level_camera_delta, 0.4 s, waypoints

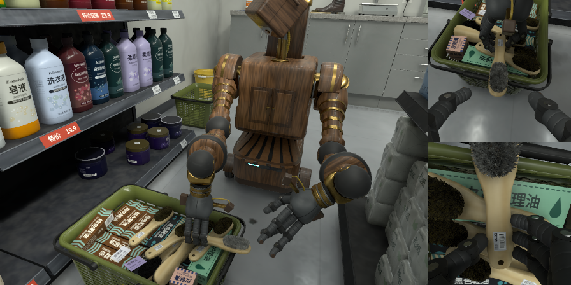R -22 607 615, 0 100 -9, -20 -9 -97, 27, tips 0 -23 144, 23 21 146, 0 22 146, -23 21 146. L 159 502 570, -72 67 18, 25 0 97, 68, tips 0 44 145, 23 -100 131, 0 -42 146, -23 -100 131. Camera 880, 1 44 90, 100 -3 0

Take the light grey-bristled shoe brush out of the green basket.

R500500500500500500485t500521492i500487496m500486495r500489497 L500500500500500500501t500500500i500497497m500499500r500497497
